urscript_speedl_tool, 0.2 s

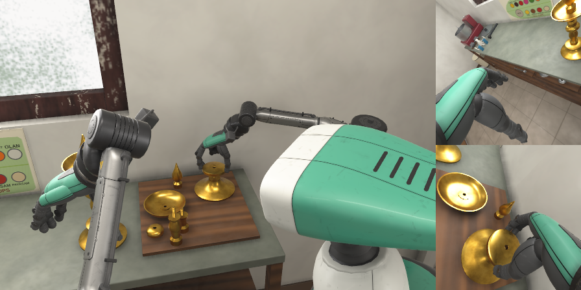R -17 683 1050, 1 100 0, -93 1 36, 70, tips 15 5 125, 24 90 126, 7 90 125, -10 43 56, -22 42 51. L -220 431 489, 0 100 0, 94 0 -35, 96, tips 15 12 123, 21 -106 124, 4 -106 125, -13 -107 122, -28 -104 102. Base. Camera 1568, 0 50 87, 100 1 0

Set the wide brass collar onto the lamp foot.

speedl(in_tool([0.001, 0.004, 0.018, 0.00, 0.00, 0.00]), a=5) # right
rq_move(108) # right
set_thumb([0.000, 0.000, 0.000]) # right
set_index([0.000, 0.000, 0.000]) # right
set_middle([0.000, 0.000, 0.000]) # right
set_ring([0.000, 0.000, 0.000]) # right
set_little([0.000, 0.000, 0.000]) # right
speedl(in_tool([0.000, 0.000, 0.000, 0.00, 0.00, 0.00]), a=5) # left
rq_move(0) # left
set_thumb([0.000, 0.000, 0.000]) # left
set_index([0.000, 0.000, 0.000]) # left
set_middle([0.000, 0.000, 0.000]) # left
set_ring([0.000, 0.000, 0.000]) # left
set_little([0.000, 0.000, 0.000]) # left
set_base([0.000, 0.000, 0.00])
